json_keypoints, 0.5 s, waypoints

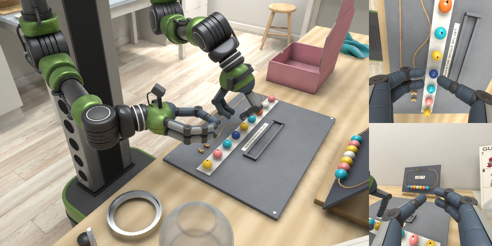R 559 -168 141, 94 34 0, 34 -94 0, 14, tips 0 -16 146, 12 15 147, -12 15 147. L 537 1 58, 9 0 -100, 100 4 9, 20, tips 0 20 130, 12 -18 131, -12 -17 131. Base. Camera 824 -615 523, -49 65 -59, 80 60 0
{"right": {"points": [446.2, -208.9, 141.0, 553.1, -151.7, 140.7, 564.7, -183.6, 140.7], "thumb": [0.0, -16.1, 145.6], "index": [11.5, 14.9, 146.5], "middle": [-11.5, 14.9, 146.5]}, "left": {"points": [526.3, 0.8, 177.5, 556.4, 1.6, 59.6, 516.8, 0.0, 56.2], "thumb": [0.0, 19.5, 129.6], "index": [11.5, -17.6, 130.8], "middle": [-11.5, -17.2, 131.0]}, "base": [0.0, 0.0, 0.000]}

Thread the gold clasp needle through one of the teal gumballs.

{"right": {"points": [446.2, -209.1, 141.0, 553.0, -151.7, 140.6, 564.8, -183.9, 140.6], "thumb": [0.0, -15.9, 145.9], "index": [11.5, 14.5, 146.5], "middle": [-11.5, 14.5, 146.5]}, "left": {"points": [509.8, -34.9, 167.8, 529.0, -34.0, 48.3, 498.5, -35.1, 47.3], "thumb": [0.0, 12.3, 125.9], "index": [11.5, -11.1, 128.1], "middle": [-11.5, -11.4, 129.0]}, "base": [0.0, -0.1, 0.000]}
